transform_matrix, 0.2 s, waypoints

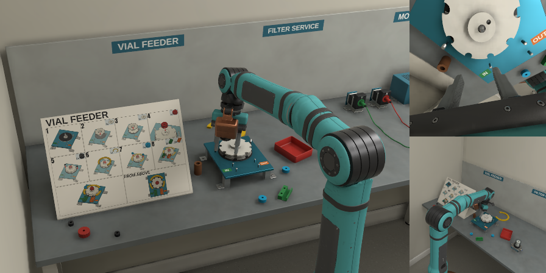R 561 -216 108, -9 24 -97, -89 -45 -3, 54. Camera -206 934 1012, 51 -68 -53, -79 -61 2
matrix: 0.440 -0.894 -0.085 0.561 -0.861 -0.447 0.242 -0.216 -0.254 -0.033 -0.967 0.108; gripper: 0.054

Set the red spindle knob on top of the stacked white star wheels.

matrix: 0.476 -0.876 0.081 0.550 -0.872 -0.457 0.177 -0.130 -0.118 -0.155 -0.981 0.109
